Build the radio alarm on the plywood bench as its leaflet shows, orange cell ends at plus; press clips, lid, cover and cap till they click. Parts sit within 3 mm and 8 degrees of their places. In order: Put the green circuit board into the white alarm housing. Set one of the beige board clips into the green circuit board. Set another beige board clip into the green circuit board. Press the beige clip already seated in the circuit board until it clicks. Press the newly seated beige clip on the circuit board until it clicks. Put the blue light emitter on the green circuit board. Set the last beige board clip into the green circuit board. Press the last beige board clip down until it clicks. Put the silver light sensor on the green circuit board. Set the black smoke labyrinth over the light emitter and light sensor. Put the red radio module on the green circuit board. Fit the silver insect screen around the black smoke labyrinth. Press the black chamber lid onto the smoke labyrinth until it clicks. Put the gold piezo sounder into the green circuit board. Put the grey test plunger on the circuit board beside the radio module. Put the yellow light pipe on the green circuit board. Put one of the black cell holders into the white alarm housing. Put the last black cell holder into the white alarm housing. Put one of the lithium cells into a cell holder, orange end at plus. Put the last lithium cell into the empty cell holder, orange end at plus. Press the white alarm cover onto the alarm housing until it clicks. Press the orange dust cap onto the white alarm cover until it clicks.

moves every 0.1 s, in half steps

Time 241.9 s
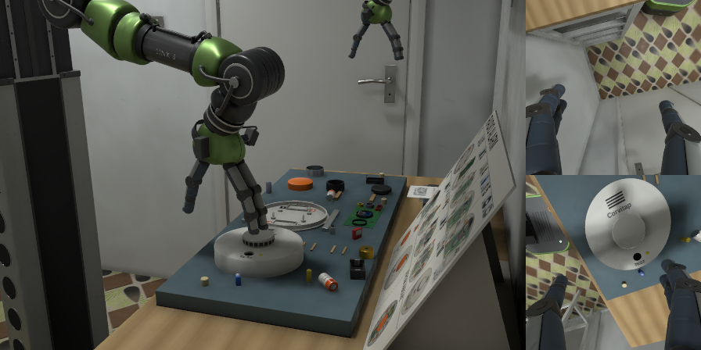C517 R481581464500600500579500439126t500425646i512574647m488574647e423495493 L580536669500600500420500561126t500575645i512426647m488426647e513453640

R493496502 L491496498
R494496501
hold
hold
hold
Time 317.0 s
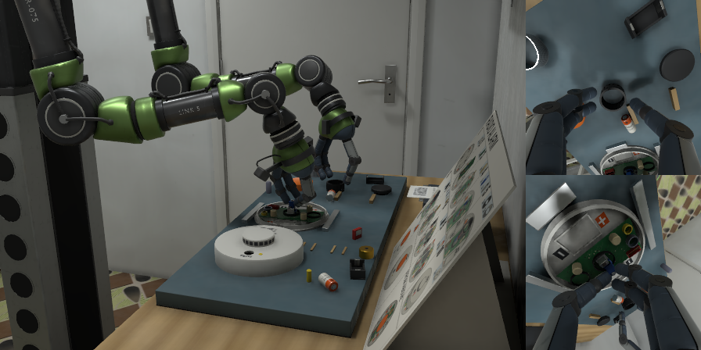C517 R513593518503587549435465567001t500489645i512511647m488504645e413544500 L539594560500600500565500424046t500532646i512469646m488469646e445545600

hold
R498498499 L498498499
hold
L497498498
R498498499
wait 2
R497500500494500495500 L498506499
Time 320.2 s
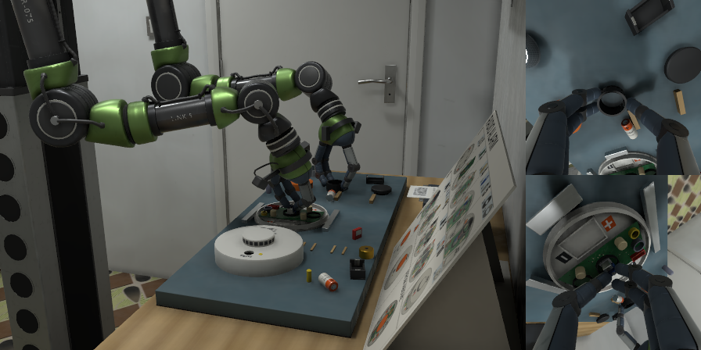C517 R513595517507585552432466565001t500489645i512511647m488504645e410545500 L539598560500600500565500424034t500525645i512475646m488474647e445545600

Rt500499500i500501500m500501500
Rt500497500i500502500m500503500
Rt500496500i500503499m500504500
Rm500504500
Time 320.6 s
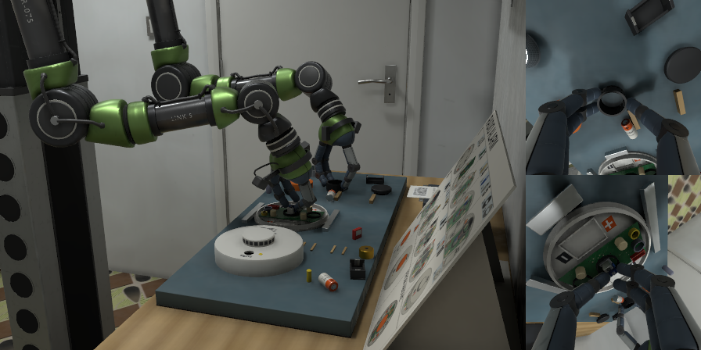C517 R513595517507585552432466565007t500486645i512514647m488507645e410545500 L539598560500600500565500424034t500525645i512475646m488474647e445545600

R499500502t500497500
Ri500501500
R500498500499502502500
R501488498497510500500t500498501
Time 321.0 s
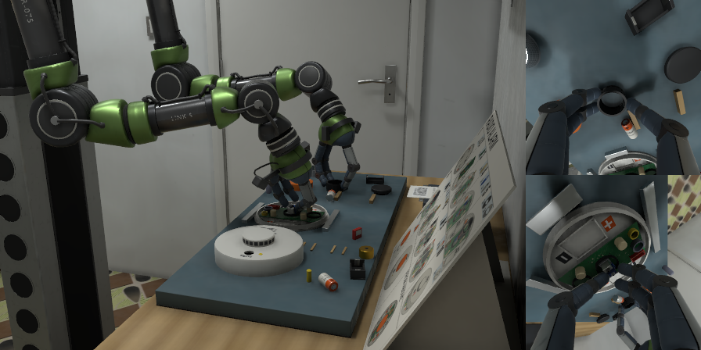C517 R513595517507585551433466566009t500485645i512515646m488508645e410545500 L539598560500600500565500424034t500525645i512475646m488474647e445545600

R504476495496524502500t500497501
R507474488493546502500t500498501m500501501
R510476483491568506500t500501500m500504501
R514484481490584507500i500499500m500504501
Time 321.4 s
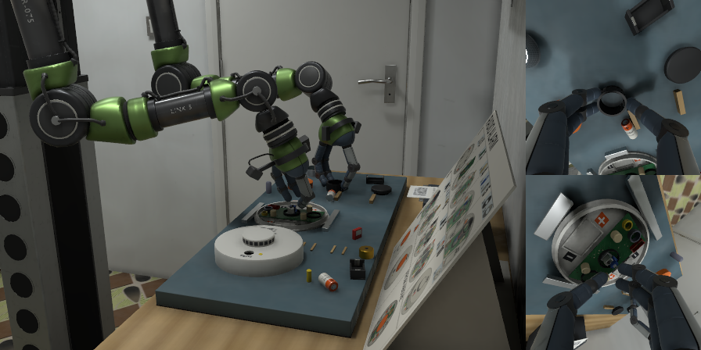C517 R514592516517587545451467581012t500484646i512515646m488510646e410545500 L539598560500600500565500424034t500525645i512475646m488474647e445545600

R518488479490592510500t500499500i500502500m500506501
R519492477492594511500m500505501
R521494475492596511500
R521494478493596512500
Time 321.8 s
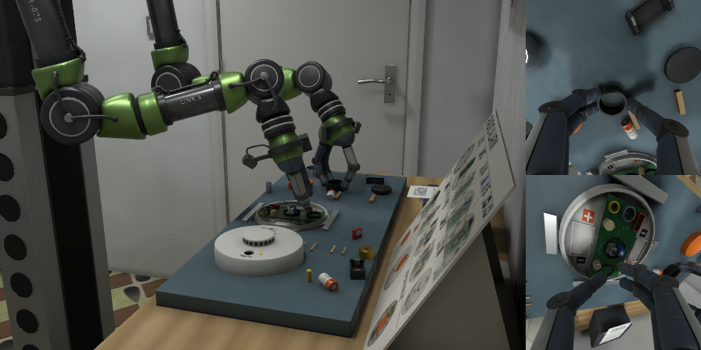C517 R518591512531590529498470595016t500483646i512517646m488516647e414544501 L539598560500600500565500424034t500525645i512475646m488474647e445545600

R521494478495596514500
R521494478496596515500
R522496477500596513500
R522498474506594505500
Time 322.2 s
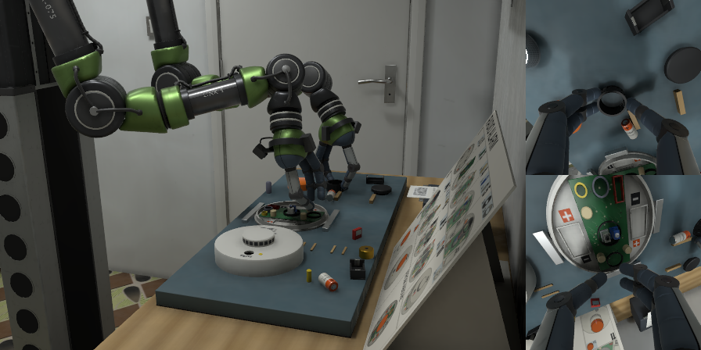C517 R521590508535593511547472584017t500482646i512517646m488516647e424542504 L539598560500600500565500424034t500525645i512475646m488474647e445545600

R520498473512592491500
R519500471518590483500
R517500473523590479500
R518500476527590480500
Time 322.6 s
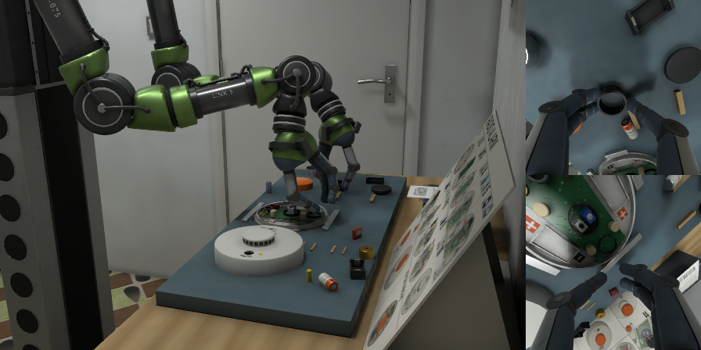C517 R525590504545589500577461550017t500482646i512517646m488516647e428541503 L539598560500600500565500424034t500525645i512475646m488474647e445545600

R518500476530590483500
R518500476532590487500
R519500477533590492500 L497496498
R518500479533592499500 L493480492500502500500
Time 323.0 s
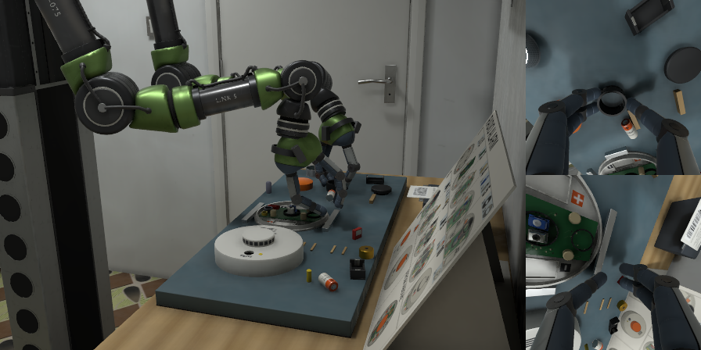C517 R528591500549587492587451502017t500482646i512517646m488516647e429540501 L539598559500600500565500424034t500525645i512475646m488474647e445545600

R518500479534590505500 L486462482500506500500
R518502479533590512500 L471450456500516500500
R519500477533588519500 L452448427500526500500
R521500475531588528500 L437456401500534500500
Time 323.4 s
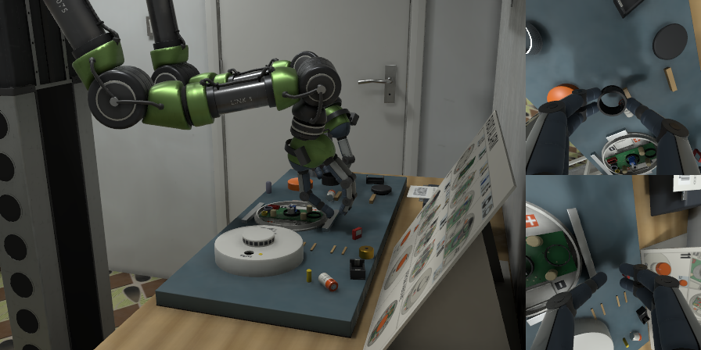C517 R531591497538591486579460453017t500482646i512517646m488516647e436537499 L534591552500600500558500419034t500525645i512475646m488474647e445545600

R522500474531586533500 L427466386500540500500
R525502473528584533500 L422476380500542500500
R525502473526584529500 L422484377500544500500
R523504472521586518500 L420492376499544502500
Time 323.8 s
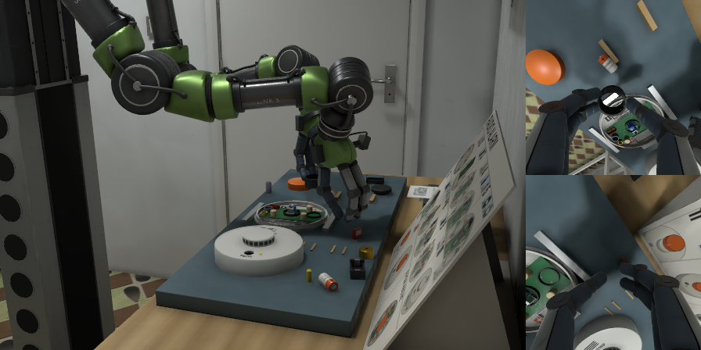C517 R535592493516598488554481418017t500482646i512517646m488516647e448531495 L523587534501600500539500408034t500525645i512475646m488474647e444545598

R521506475518588506500 L422500380499544502500
R517508478512580497500 L430510393499538502500
R512510484509568494500 L441518414499532502500
R507508488505544494500 L460528443
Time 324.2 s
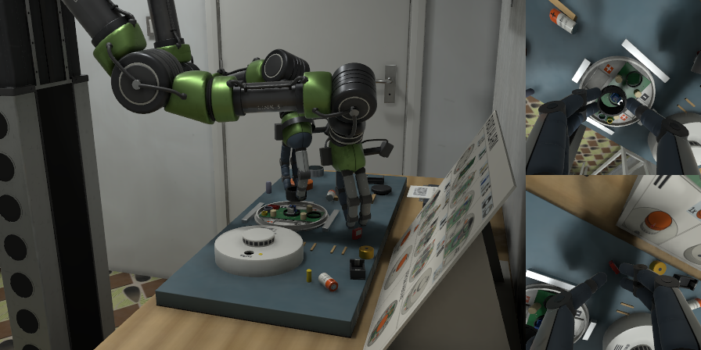C517 R538593489511599489516488402017t500482646i512517646m488516647e450530492 L513589518500600500520500402034t500525645i512475646m488474647e446544593

L477534471
R501500498 L488528489
L497516498498502499500
R499498502
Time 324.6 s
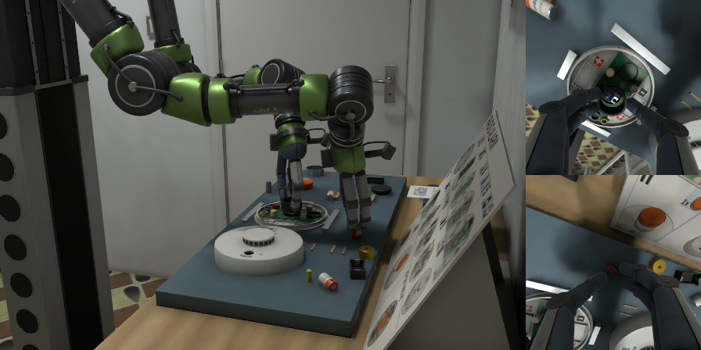C517 R538594489511599489510488401017t500482646i512517646m488516647e448530491 L511593516500600500517500401034t500525645i512475646m488474647e446544592

hold
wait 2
R497506500500504500500 L500502503499500502500
R497514500500508500500 L501506506498500503500
R494520501500512500500 L501510506
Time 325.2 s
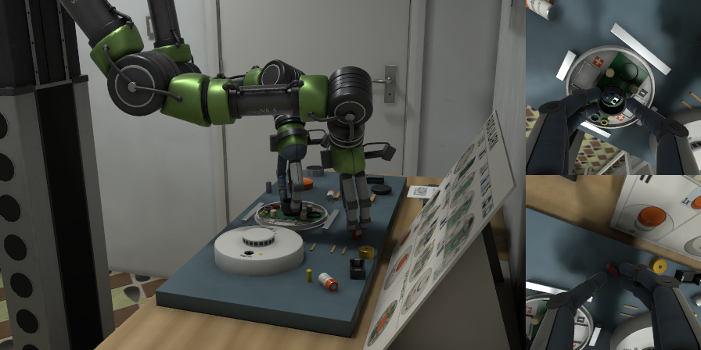C517 R538595489511599489508488401017t500482646i512517646m488516647e448530491 L512593516499600499517499401034t500525645i512475646m488474647e446544593

R494522501500510500500 L499510504498498503500
R496516502500508500500
L497504500
R497502500 L497502500500500500500
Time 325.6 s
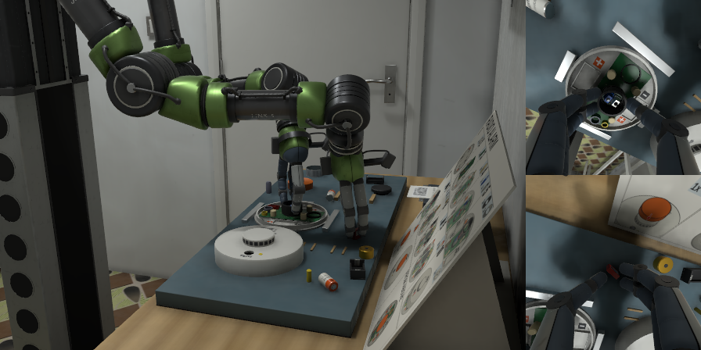C517 R538598489510599488503488401017t500482646i512517646m488516647e448531492 L512595516498600498517499402034t500525645i512475646m488474647e446544593

Rt500505500i500496500m500496500
Rt500506500i500495500m500495500
Rt500506500m500495500
Rt500506500i500495500m500495500
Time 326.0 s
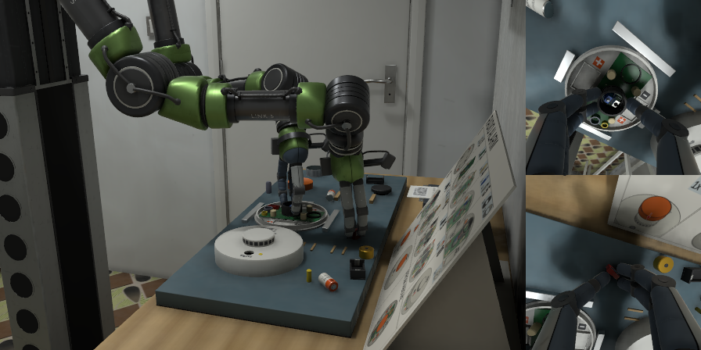C517 R538598489510599488503488401008t500488646i512513647m488512647e447531491 L512595516498600499517499402034t500525645i512475646m488474647e446544593

Rt500506500i500495500m500495500
Rt500506500i500495500m500495500
Rt500501500i500499500m500497500
Rt500504498i500497499m500498499
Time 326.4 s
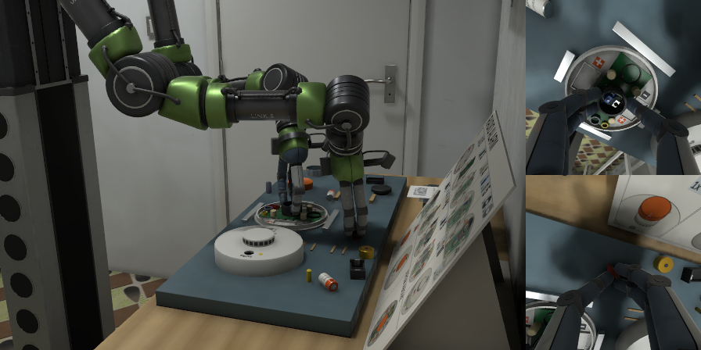C517 R538598489510599488503488401000t500492646i512510647m488507647e447531491 L512595516498600499517499402034t500525645i512475646m488474647e446544593

Rt500507496i500494497m500497498
hold
Ri500493497m500497498
Ri500492497m500497499
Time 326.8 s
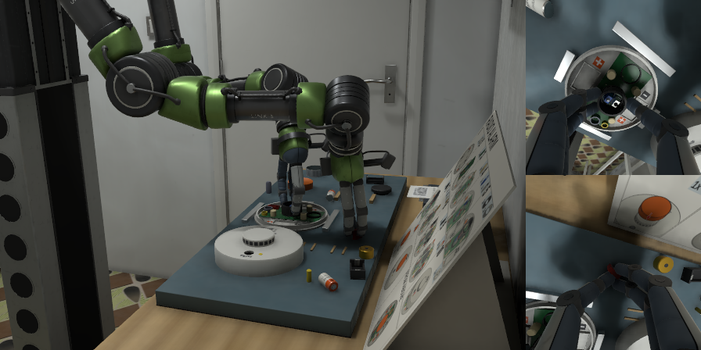C517 R538598489510599488503488401000t500494645i512510647m488504645e447531491 L512595516498600499517499402034t500525645i512475646m488474647e446544593

Rt500505498
hold
hold
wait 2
Lt500496499i500504499m500505498
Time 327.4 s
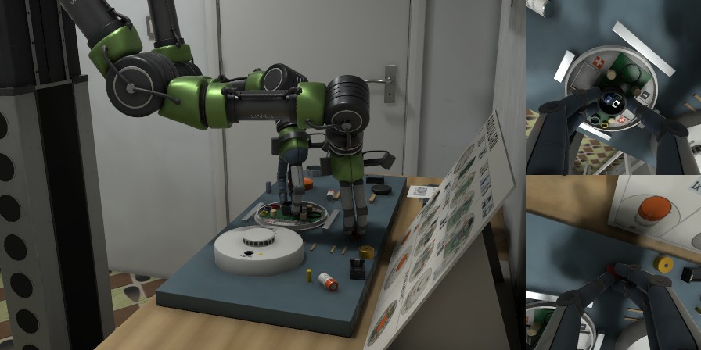C517 R538598489510599488503488401000t500494645i512510647m488504645e447531491 L512595516498600499517499402034t500525645i512475646m488474647e446544593

L499500502t500499500i500501500m500502500
Lt500501500i500499500m500499500
Lt500502500i500498500m500497500
Lt500503500i500497500m500497500
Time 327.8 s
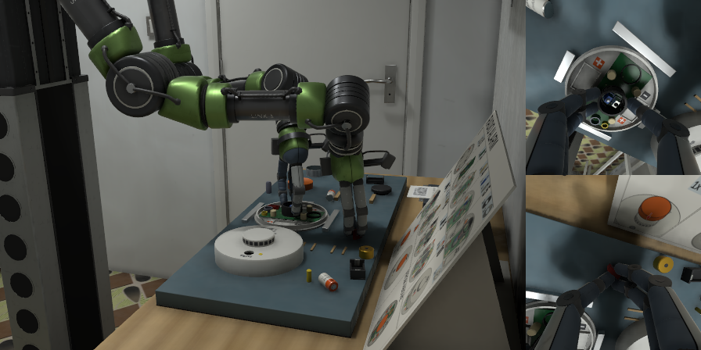C517 R538598489510599488503488401000t500494645i512510647m488504645e447531491 L512595516498600499517499402037t500527645i512474647m488473647e446544593

Lt500502500
Lm500499500
Lt500501500
L497496500
L498482503t500501500
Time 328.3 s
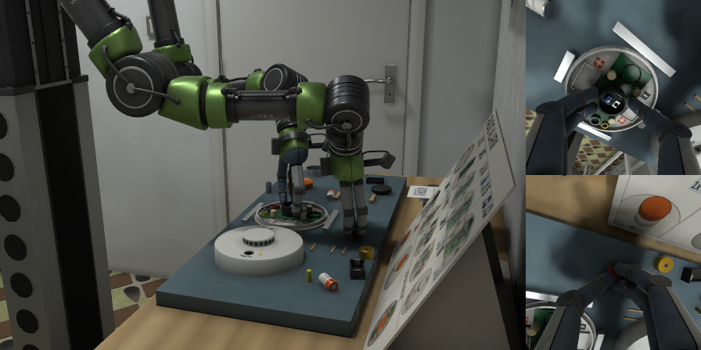C517 R538598489510599488503488401000t500494645i512510647m488504645e447531491 L512595516498600499517499402041t500530645i512471647m488471647e446544593

L500468510
L507460535
L512462564
L521470595
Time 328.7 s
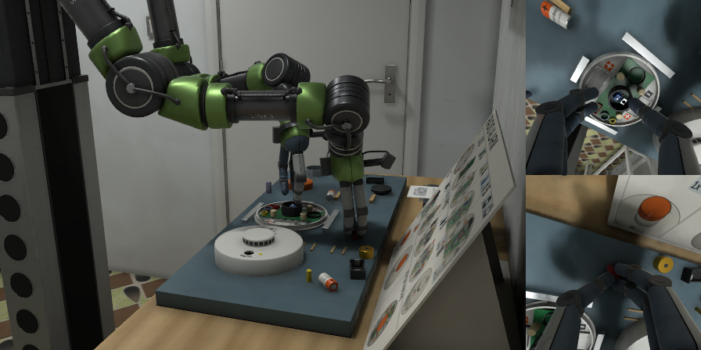C517 R538598488510599489503488401000t500494645i512510647m488504645e447531491 L513590522498600498517499402042t500530645i512471647m488471647e445545594

L525478618501500498500t500504500i500495500m500496500
L528488630
L529494636i500496500
L529500639t500502500
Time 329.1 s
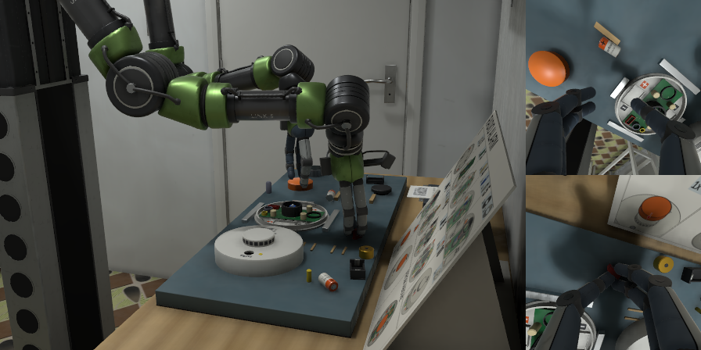C517 R538598489510599488503488401000t500494645i512510647m488504645e447531491 L518588541499600498517498402049t500533645i512467647m488467647e441545600

L529504639503500500500
L529508639503498500500
L532510638
L530512637
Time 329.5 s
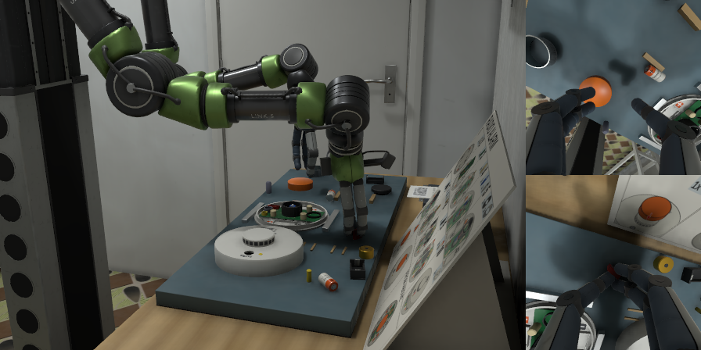C517 R538598489510599488503488401000t500494645i512510647m488504645e447531491 L523589562499600499518499402050t500534645i512467647m488467647e437546603

L530512637504500498500
L529516636
L528518630
Rt500504499i500491497 L524520612
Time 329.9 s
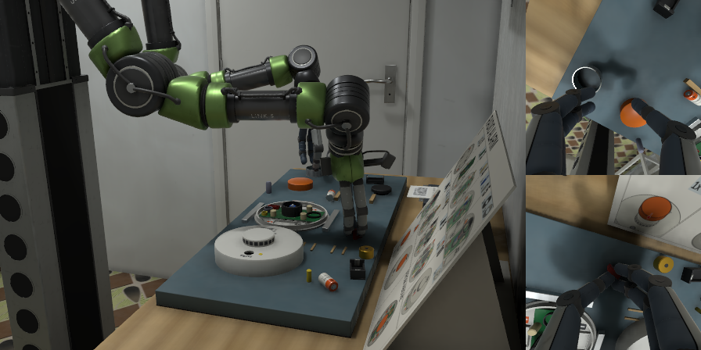C517 R538598489510599488503488401000t500494645i512510647m488504645e447531491 L527592583500600499518499402050t500534645i512467647m488467647e438546603

L517520587
L511514556
L506508529501498498500
hold
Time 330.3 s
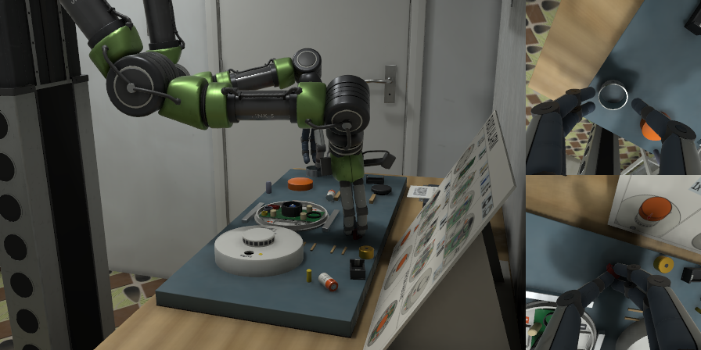C517 R538598489510599488503488401000t500493646i512509647m488503645e447531491 L529594592500600500518500402050t500534645i512467647m488467647e440545604

hold
hold
hold
L498506499
L500514497
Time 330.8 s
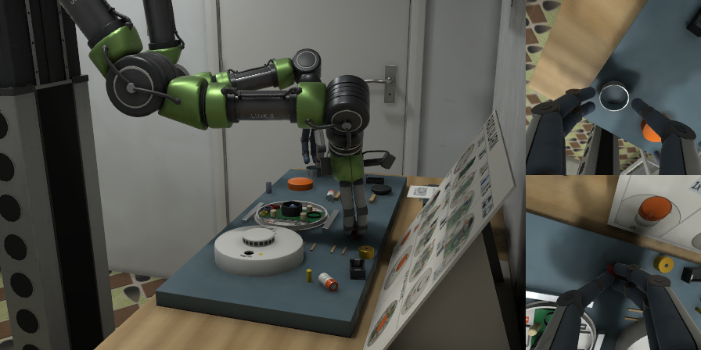C517 R538598489510599488503488401000t500493646i512509647m488503645e447531491 L529595592500600500519500402050t500534645i512467647m488467647e440545604

L498520496
L500520497
L500514497
hold
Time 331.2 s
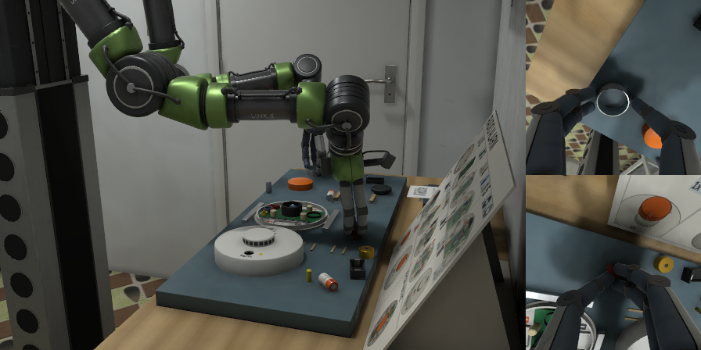C517 R538598489510599488503488401000t500493646i512509647m488503645e447531491 L530598592500600500519500402050t500534645i512467647m488467647e440546604

L498502499
Lt500496500i500504500m500504500
Lt500495500i500505500m500505500
Lt500495500i500505500m500505500
Lt500495500i500505500m500505500
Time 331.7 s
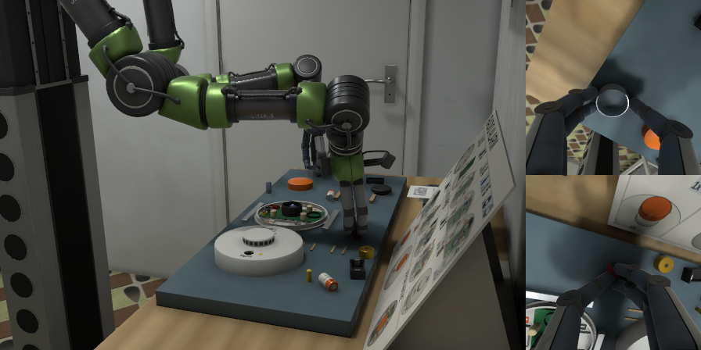C517 R538598489510599488503488401000t500493646i512509647m488503645e447531491 L530598592500600500519500402042t500530645i512471647m488471647e440546604

Lt500498500i500501500m500501500
Lt500497499i500502499m500503499
Lt500494498i500504499m500505499
hold
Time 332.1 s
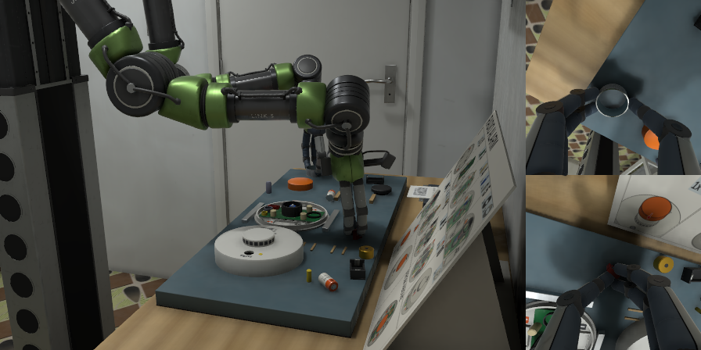C517 R538598489510599488503488401000t500493646i512509647m488503645e447531491 L530598592500600500519500402038t500528645i512472646m488472647e440546604

Lt500494499i500505499m500506499
hold
hold
L496486489
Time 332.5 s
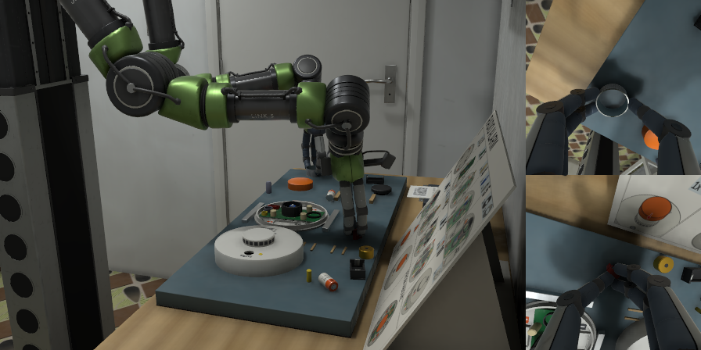C517 R538598489510599488503488401000t500493646i512509647m488503645e447531491 L530598592500600500519500402038t500528645i512473646m488473647e440546604

L492476474
L484468441500502500500
L475468409
L468470379
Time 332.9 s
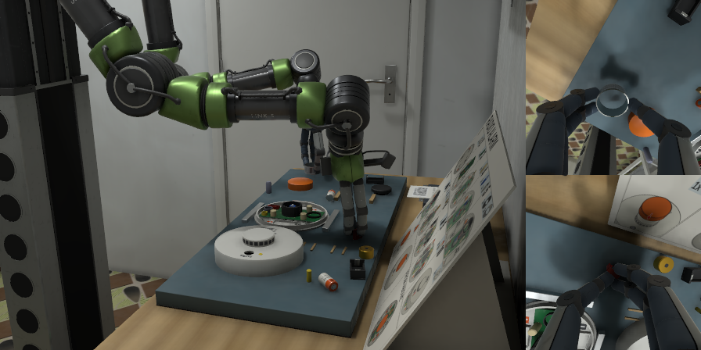C517 R538598489510599488503488401000t500493646i512509647m488503645e447531491 L528594583500600500518500402038t500528645i512473646m488473647e439546604

L462472363
L460476353
L459478350
L459482350500502500500
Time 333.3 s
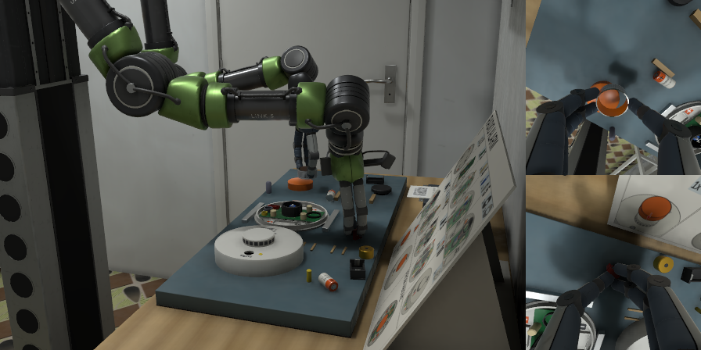C517 R538598489510599488503488401000t500493646i512509647m488503645e447531491 L522590561500600501518501402038t500528645i512473646m488473647e437546603

L460484349
L460486349
L460488349
L460492349498500499500
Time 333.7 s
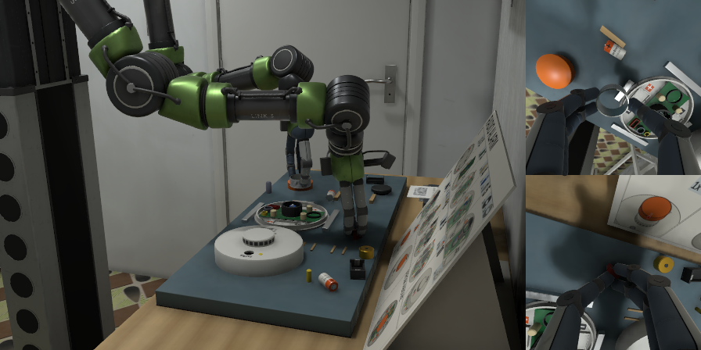C517 R538598489510599488503488401000t500493646i512509647m488503645e447531492 L517588538500600502517502401038t500528645i512473646m488473647e440545600

L461496354
L466504375
L473510403
L482510440
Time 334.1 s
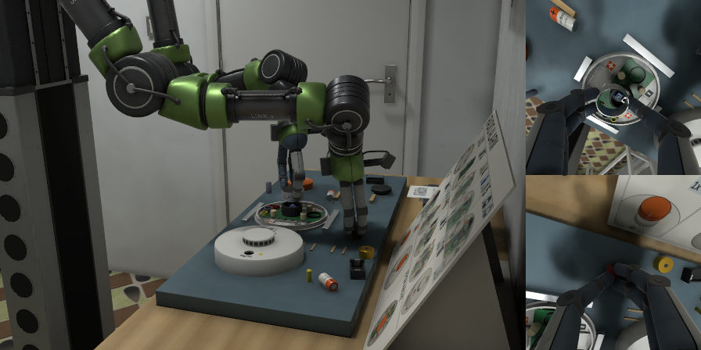C517 R538598488510599488503488401000t500493646i512509647m488503645e447531492 L512589519500600502517502402038t500528645i512473646m488473647e445545594

hold
hold
L497500498
hold
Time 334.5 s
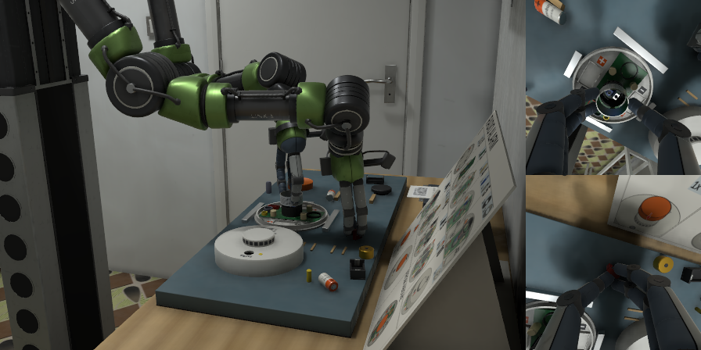C517 R538598489510599488503488401000t500493646i512509647m488503645e447531491 L511590516500600501517501402038t500528645i512473646m488473647e446544592

hold
L499504502498502499500
L500510503497502500500
hold
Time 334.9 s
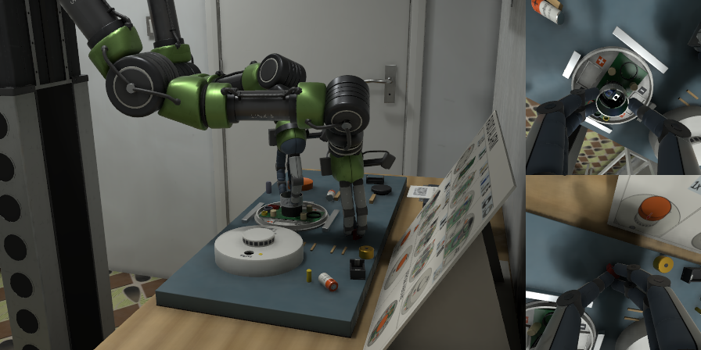C517 R538598488510599488503488401000t500493646i512509647m488503645e447531491 L511591516501600501516501401038t500528645i512473646m488473647e446544593

hold
L499502502
hold
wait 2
L499504502
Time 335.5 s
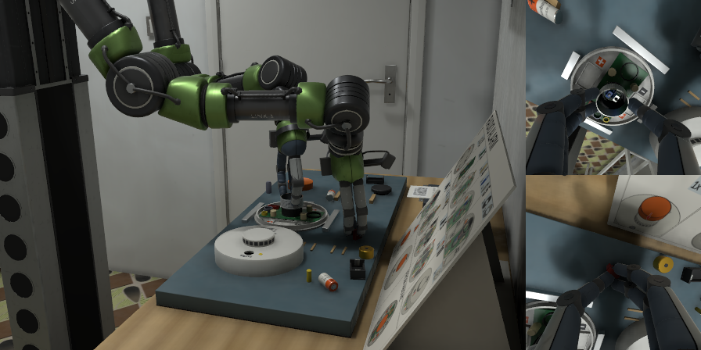C517 R538598489510599488503488401000t500493646i512509647m488503645e447531491 L511591516500600500516500401038t500528645i512473646m488473647e446544593

L499510502
L499514502
L497516500
L497516500
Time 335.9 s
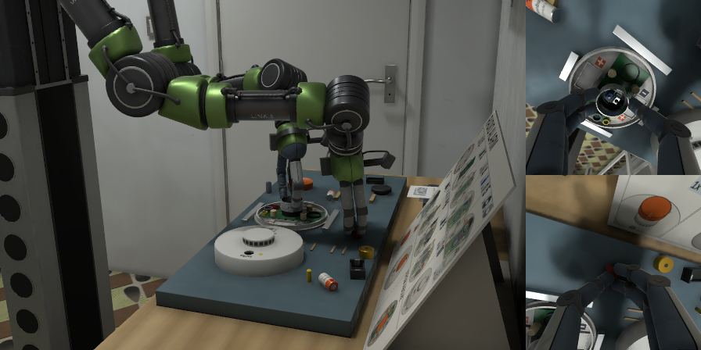C517 R538598489510599488503488401000t500493646i512509647m488503645e447531491 L512593516500600500516500401038t500528645i512473646m488473647e446544593

L497516500t500496499i500503499m500504499
L499512502t500499500i500501500m500501500
L499506502500498500500t500501500i500499500m500499500
L499502502t500502500i500498500m500498500
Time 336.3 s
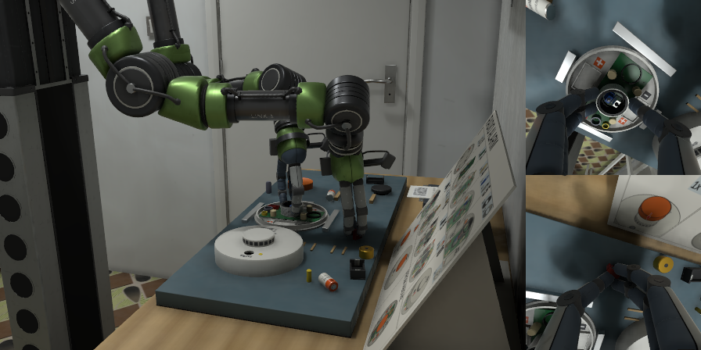C517 R538598489510599488503488401000t500493646i512509647m488503645e447531491 L511595516500600500516500401039t500529645i512473646m488472647e446544593

Lt500503500i500497500m500497500
Lt500502500
L497496500
L499484502t500501500
